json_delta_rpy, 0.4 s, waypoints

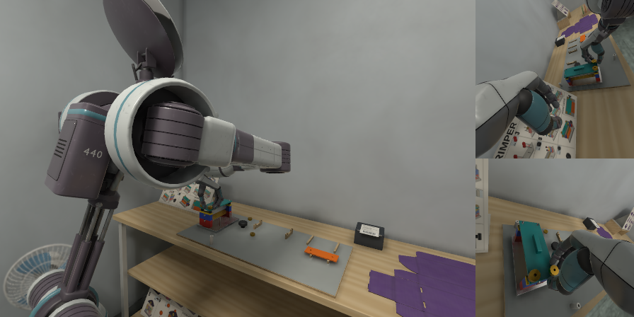R 532 229 139, -1 0 -100, 86 -51 -1, 28, tips 21 35 153, 34 83 155, 9 83 154. L 575 566 284, 0 0 -100, -64 77 0, 20, tips 21 -38 153, 30 -79 155, 6 -78 154. Camera -242 -659 550, 73 67 -14, 68 -73 4

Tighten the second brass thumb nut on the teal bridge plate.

{"right": {"position": {"x": 1.6, "y": -4.0, "z": 1.4}, "rotation": {"roll": 0.2, "pitch": -0.1, "yaw": 42.8}, "grip": 0.25, "thumb": {"thumb_x": 0.2, "thumb_y": -1.7, "thumb_z": 0.4}, "index": {"index_x": 0.0, "index_y": 0.8, "index_z": 0.0}}, "left": {"position": {"x": 0.2, "y": -1.5, "z": 1.2}, "rotation": {"roll": 0.1, "pitch": 0.0, "yaw": -0.1}, "thumb": {"thumb_x": 0.1, "thumb_y": -0.4, "thumb_z": 0.1}, "index": {"index_x": 0.0, "index_y": -0.1, "index_z": 0.0}, "middle": {"middle_x": 0.0, "middle_y": -0.1, "middle_z": 0.0}}}
